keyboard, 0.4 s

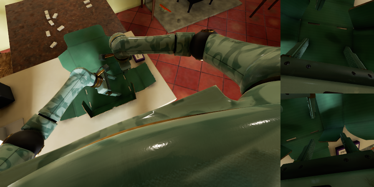R -98 545 394, -12 96 27, -40 -29 87, 71. L -138 610 303, 55 81 20, 33 0 -94, 99. Base. Camera 628, 0 92 39, 100 0 0

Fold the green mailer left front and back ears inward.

R> d10 r1 s24 x29
